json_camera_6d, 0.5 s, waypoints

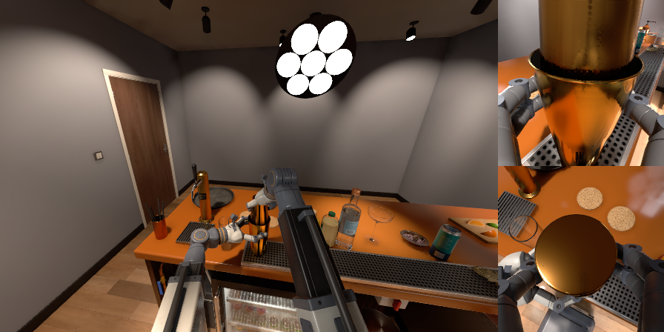R 46 165 672, -20 54 82, 95 -12 30, 60, tips 0 -42 145, 12 34 146, -12 36 146. L 38 260 709, 88 -3 48, 47 31 -83, 78, tips 0 51 145, 12 -46 146, -12 -44 146. Camera 623, 0 -94 -34
{"right": {"position": [0.046, 0.165, 0.672], "rotation": [-0.258, -0.836, 0.484, 0.946, -0.115, 0.304], "gripper": 0.060, "thumb": [0.000, -0.042, 0.145], "index": [0.012, 0.034, 0.146], "middle": [-0.012, 0.036, 0.146]}, "left": {"position": [0.038, 0.260, 0.709], "rotation": [0.122, -0.951, -0.286, 0.467, 0.309, -0.829], "gripper": 0.078, "thumb": [0.000, 0.051, 0.145], "index": [0.012, -0.046, 0.146], "middle": [-0.012, -0.044, 0.146]}}

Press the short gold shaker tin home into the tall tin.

{"right": {"position": [0.047, 0.167, 0.673], "rotation": [-0.270, -0.834, 0.482, 0.941, -0.122, 0.316], "gripper": 0.066, "thumb": [0.000, -0.045, 0.145], "index": [0.012, 0.037, 0.146], "middle": [-0.012, 0.040, 0.146]}, "left": {"position": [0.038, 0.259, 0.709], "rotation": [0.122, -0.951, -0.285, 0.464, 0.309, -0.830], "gripper": 0.064, "thumb": [0.000, 0.020, 0.141], "index": [0.012, -0.021, 0.143], "middle": [-0.012, -0.020, 0.143]}}
